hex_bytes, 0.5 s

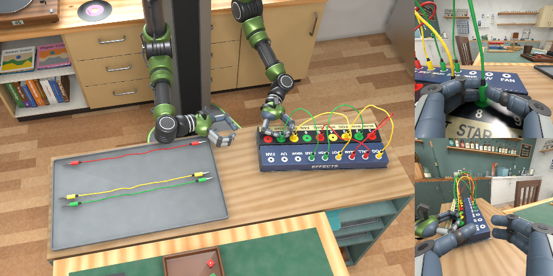R 92 1103 822, 96 14 -25, -24 -8 -97, 22, tips 0 -20 130, 12 19 131, -12 19 131. L 267 1205 879, 21 9 -97, -98 9 -20, 5, tips 0 10 126, 12 -12 131, -12 -12 131. Base. Camera 1269, 0 81 59, 100 0 0

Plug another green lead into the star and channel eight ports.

7FC806808800800800D3B80080080080080080080080080082A7F97C8800800800D53800893831800773814800783817800800800
